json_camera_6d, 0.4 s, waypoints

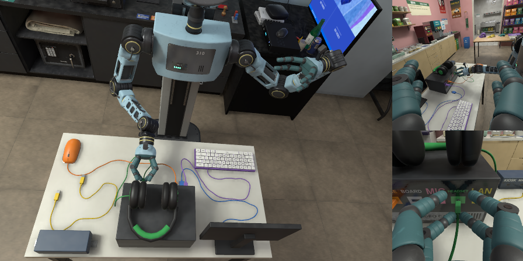R -207 188 1023, -3 95 -30, -99 -8 -15, 30, tips 19 -23 132, 19 23 131, -19 10 128, -19 -10 128. L 339 -204 942, -91 30 -30, -42 -71 57, 112, tips 19 66 131, 19 -66 131, -19 -66 131, -19 66 131. Base. Camera 1084, 17 -55 -82
{"right": {"position": [-0.207, 0.188, 1.023], "rotation": [0.168, -0.294, -0.941, -0.985, -0.075, -0.152], "gripper": 0.030, "thumb": [0.019, -0.023, 0.132], "index": [0.019, 0.023, 0.131], "middle": [-0.019, 0.010, 0.128], "ring": [-0.019, -0.010, 0.128]}, "left": {"position": [0.339, -0.204, 0.942], "rotation": [0.044, -0.640, -0.767, -0.422, -0.708, 0.567], "gripper": 0.112, "thumb": [0.019, 0.066, 0.131], "index": [0.019, -0.066, 0.131], "middle": [-0.019, -0.066, 0.131], "ring": [-0.019, 0.066, 0.131]}, "base": [0.000, 0.000, 0.000]}

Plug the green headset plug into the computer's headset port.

{"right": {"position": [-0.207, 0.190, 1.020], "rotation": [0.167, -0.303, -0.938, -0.985, -0.084, -0.149], "gripper": 0.029, "thumb": [0.019, -0.023, 0.132], "index": [0.019, 0.023, 0.131], "middle": [-0.019, -0.013, 0.113], "ring": [-0.019, 0.014, 0.113]}, "left": {"position": [0.339, -0.204, 0.942], "rotation": [0.043, -0.641, -0.766, -0.422, -0.707, 0.568], "gripper": 0.112, "thumb": [0.019, 0.066, 0.131], "index": [0.019, -0.066, 0.131], "middle": [-0.019, -0.066, 0.131], "ring": [-0.019, 0.066, 0.131]}, "base": [0.000, 0.000, 0.000]}
